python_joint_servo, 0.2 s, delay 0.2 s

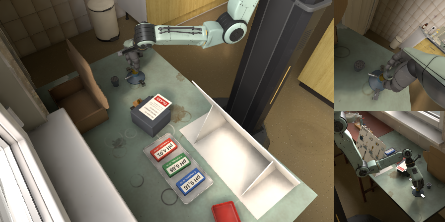R joints 12 6 97 -37 -95 76, 505 -211 86, 1 0 -100, -7 -100 0, 37, tips 20 28 148, 31 84 150, 8 84 149, -14 48 80. Torso joints 732. Camera 782 594 855, -29 -52 -80, -87 49 0
arm.servo_j([0.208, 0.106, 1.694, -0.638, -1.664, 1.325])
arm.gripper.move(0.037)
arm.move_thumb(0.020, 0.028, 0.148)
arm.move_index(0.031, 0.084, 0.150)
arm.move_middle(0.008, 0.084, 0.149)
arm.move_ring(-0.014, 0.048, 0.080)
torso.move(0.732)

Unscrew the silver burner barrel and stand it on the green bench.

arm.servo_j([0.199, 0.256, 1.497, -0.646, -1.921, 1.729])
